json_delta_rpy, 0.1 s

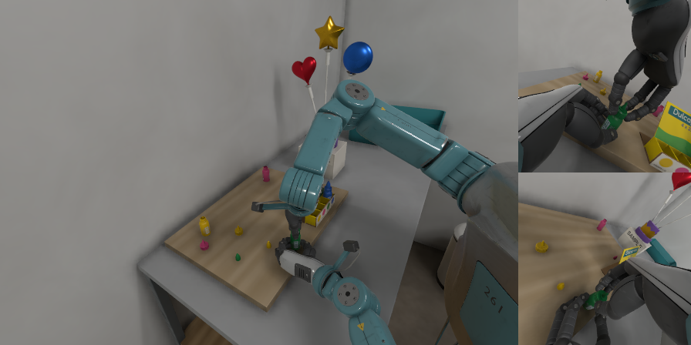R 488 -274 84, 4 2 -100, -26 -97 -3, 16, tips 11 31 124, 25 60 126, 7 63 126. L 489 -265 46, -13 -94 -33, -99 14 0, 21, tips 15 -28 124, 21 -64 125, 4 -63 126. Base. Camera 575 215 555, -2 -86 -51, -100 6 -7

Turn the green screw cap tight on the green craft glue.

{"right": {"grip": 0.18, "thumb": {"thumb_x": 1.0, "thumb_y": -1.3, "thumb_z": 0.1}}, "left": {"grip": 0.23, "middle": {"middle_x": 1.2, "middle_y": -1.2, "middle_z": 0.2}}}
